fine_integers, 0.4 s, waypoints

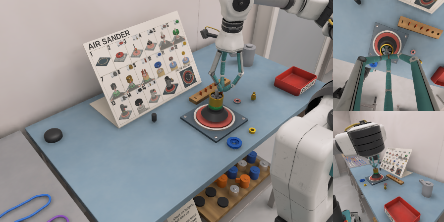R 432 -185 138, 2 1 -100, -18 -98 -1, 0, tips 0 -6 199, 7 4 199, -5 3 200. Base. Camera -90 494 705, 60 -51 -62, -65 -76 -1
43201,-18509,13825,-31207,2856,-296,49,0,-616,19931,706,420,19928,-468,302,19958,0,0,0

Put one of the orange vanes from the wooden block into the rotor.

42803,-17950,12998,-31170,2811,-544,0,0,-259,19808,249,158,19789,17,63,19758,1,-28,0
